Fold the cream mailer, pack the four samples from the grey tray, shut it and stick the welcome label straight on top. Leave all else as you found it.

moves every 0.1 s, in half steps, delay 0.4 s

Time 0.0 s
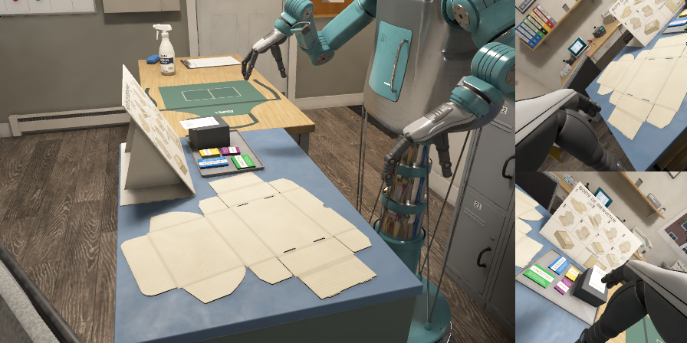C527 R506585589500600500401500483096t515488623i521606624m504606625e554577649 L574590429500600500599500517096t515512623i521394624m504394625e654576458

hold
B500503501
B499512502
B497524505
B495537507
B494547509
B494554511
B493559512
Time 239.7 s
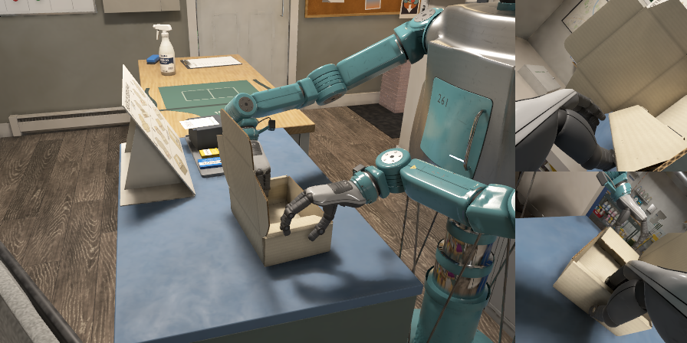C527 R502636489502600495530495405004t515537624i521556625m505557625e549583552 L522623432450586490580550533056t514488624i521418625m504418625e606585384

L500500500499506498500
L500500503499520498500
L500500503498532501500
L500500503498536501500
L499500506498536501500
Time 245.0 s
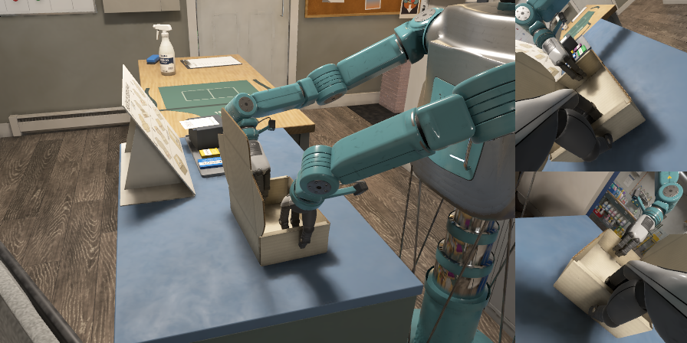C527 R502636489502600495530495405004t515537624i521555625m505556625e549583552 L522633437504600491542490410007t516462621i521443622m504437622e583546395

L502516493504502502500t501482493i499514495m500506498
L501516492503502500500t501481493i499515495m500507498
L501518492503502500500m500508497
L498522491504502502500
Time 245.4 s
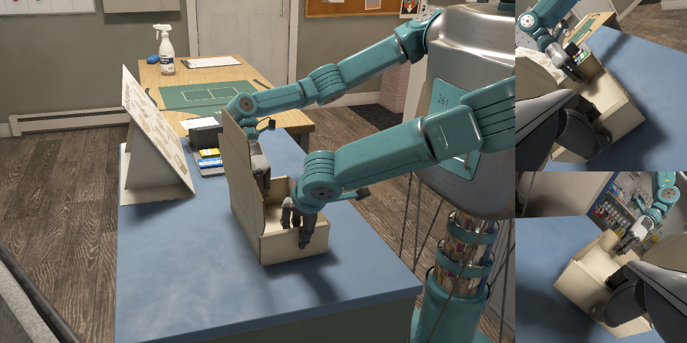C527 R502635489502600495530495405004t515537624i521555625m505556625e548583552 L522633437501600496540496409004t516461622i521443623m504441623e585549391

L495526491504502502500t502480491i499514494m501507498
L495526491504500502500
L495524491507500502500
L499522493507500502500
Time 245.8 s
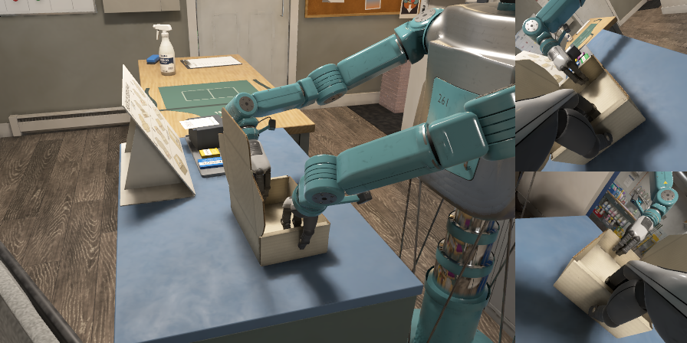C527 R502635489502600495530495405004t515537624i521555625m505556625e548583552 L522633437500600500539500408004t516461622i521443624m504441623e586551390

L499522493507500502500
L499520493508498504500
L499518493508498504500
L498516494508500504500
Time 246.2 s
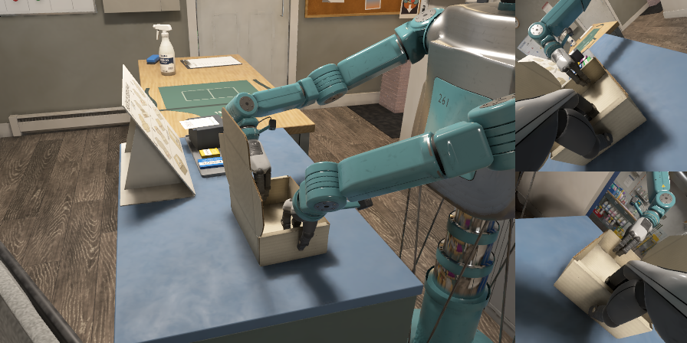C527 R502635489502600495530495405004t516537624i521555625m505556625e548583552 L522633437498600504538505408004t516461622i520444624m505442624e587553389

L498514494507500502500
hold
hold
L498514497500500500500
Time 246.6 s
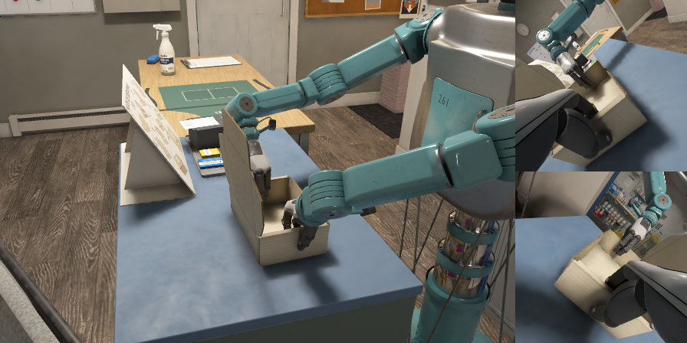C527 R502635489502600495530495405004t516537624i521555625m505556625e548583552 L522633436495599510538511408004t516461622i520443624m505441624e589556387

hold
Rt501521492i500487495m499496498
hold
hold
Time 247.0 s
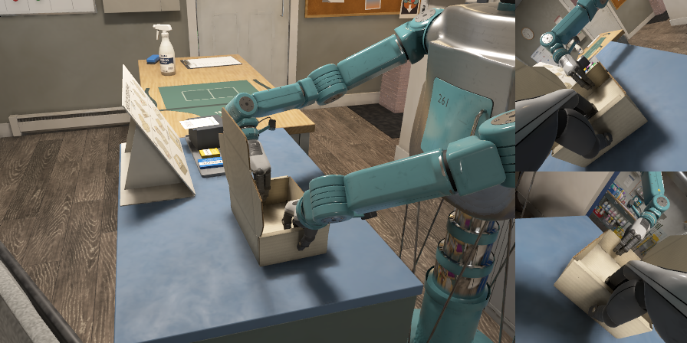C527 R502635489502600495530495405004t516537624i521555625m505556625e548583552 L522633436494599513538514409004t516460622i520443624m505441624e590558386

Rt501511497i498494498m501498499 L498512497497498500500
Rt500500499i499500500m501500500 L498512497496498498500
Rt500499500i499501500m501501500 L498510497493500498500
R499494498t500499500i500502500m500502500 L499508498493500498500
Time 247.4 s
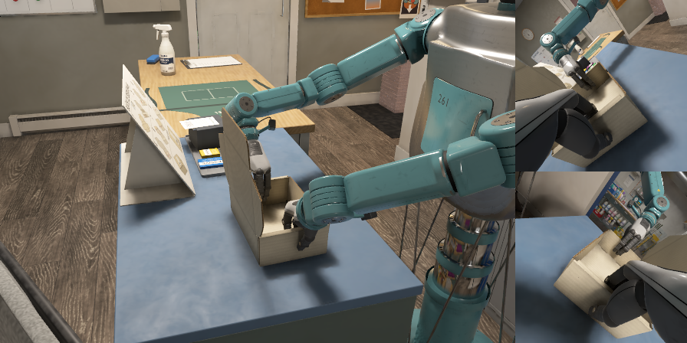C527 R502635489502600495530495405004t515537624i523555625m503556625e548583552 L522633436494599513538514409004t516460622i520443624m505441624e590558386

R499456498t500499500i500502500m500503500 L499508498493500498500
R499418498500504500500t500499500i500503500m500503500 L499506498493500498500
R505416496497516500500t500493499i500509499m500508500 L499504498493500498500
R512440493493528498500t500486499i500514500m500513500e506500549 L499504498493500498500
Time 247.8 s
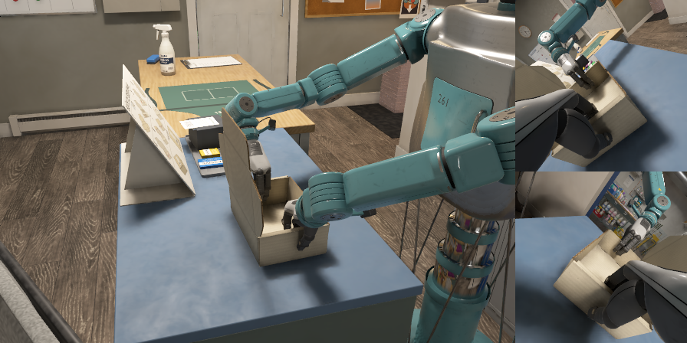C527 R502635489502600495530495405008t515534625i522557626m504557625e548583552 L522633436495599510538511408004t516460622i520443624m505441624e590557386

R515462490490534497500t500482499i500517500m500517500
R517476489490536497500t500482500i500518500m500516500
R516486488490538497500t500483500i500517500m500518500
R516490488490538497500m500512500
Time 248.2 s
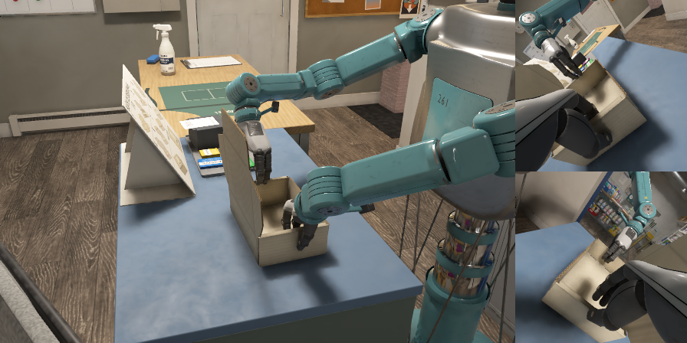C527 R503621488501600494523493403019t515529624i522563625m504564625e547581557 L521633436496600506538507408004t516461622i520443624m505441624e589555387

R515492490489538499500t500494500
R515492490489538499500
R517492489490538497500
R516492488490538497500
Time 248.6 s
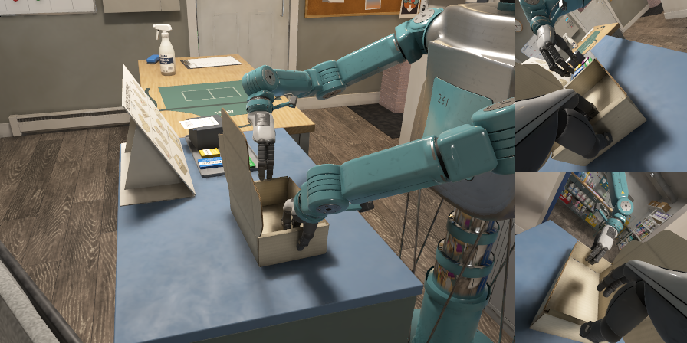C527 R506616486500599487496487401063t515508624i522586626m504586625e551583566 L521633436496600505538506408004t516461622i520443624m505441624e588554388

R516494488490536497500
R517494489490536497500
R517494489490538497500
R516494488490538497500
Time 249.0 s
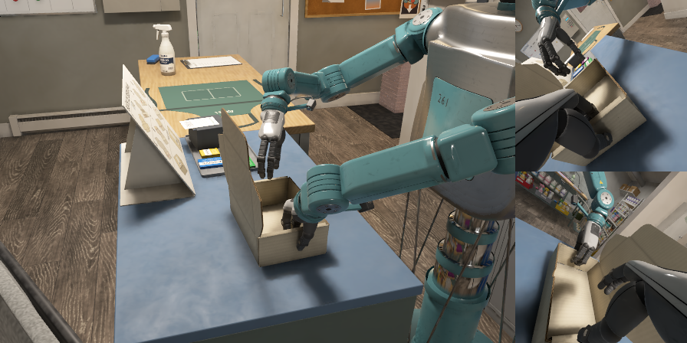C527 R510614483496598480467479408070t515504624i522588626m504589625e556589574 L521633436496600505538506408004t516461622i520443624m505441624e588554388

R517494486492538499500
R517492486492538499500
R517492486490538500500
R514494489492534499500
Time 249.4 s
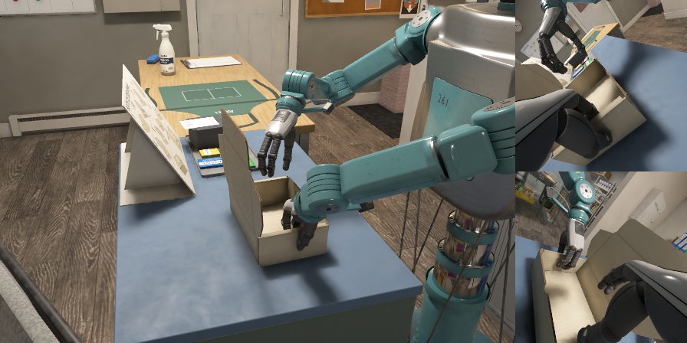C527 R513613481492596475446475420070t515504624i522588626m504589625e559592575 L521633436496600505538506408004t516461622i520443624m505441624e588554388

R509496493494522499500
hold
hold
R500502500500500500500
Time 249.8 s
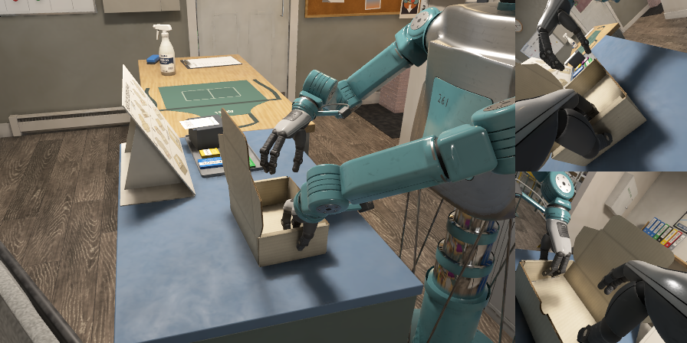C527 R516611478485595471427470439070t515504624i522588626m504589625e564599571 L521633436496600505538506408004t516461622i520443624m505441624e588554388

hold
hold
Rt505503501i500504499
Rt531520500i501519496m500511501
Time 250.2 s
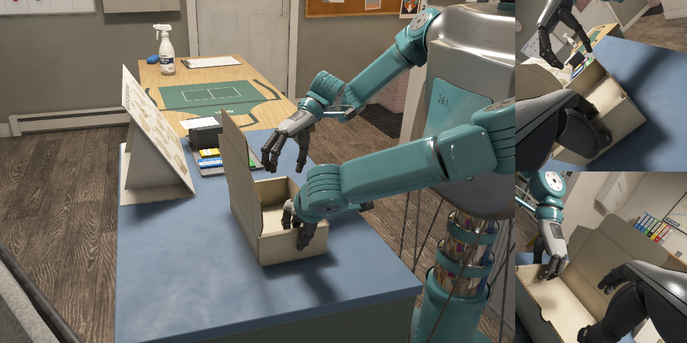C527 R517610477484594471423469444070t515504624i522588626m504589625e566602568 L521633436496600505538506408004t516461622i520443624m505441624e588554388

Rt552546487i502533489m500531498
Rt549567468i504541479m500546490
Rt517575455i504534478m500544481
Rt489559461i503520484m500531480
Ri501509491m500516487
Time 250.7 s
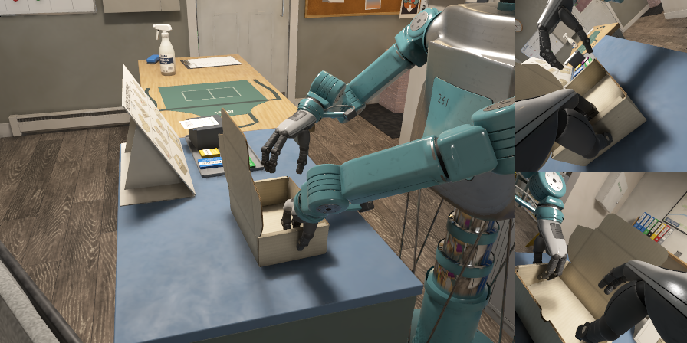C527 R517611478484594471423469445070t525509625i522595624m504592626e566602568 L521633436496600505538506408004t516461622i520443624m505441624e588554388

Rt490509496i499499501m500505496
Rt496494506i493478518m500480514
Rt494479512i490445529m499432520
Rt484466511i493419521m501402487
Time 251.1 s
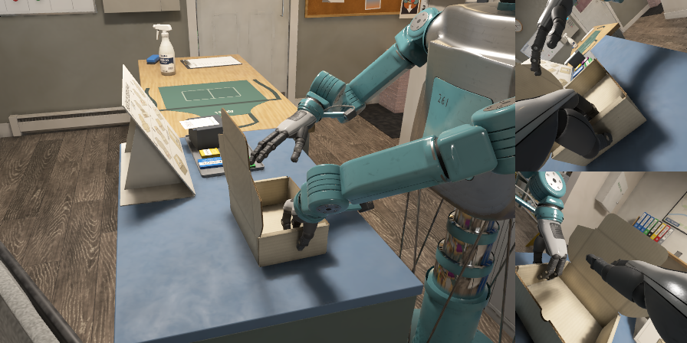C527 R517611478484594471423469445032t566597577i526641600m504648607e566602568 L521633436496600505538506408004t516461622i520443624m505441624e588554388

Rt472457502i498432507m502421458
Rt471462494i500462498m502463457
Ri501485497
Rt490489497i500495499
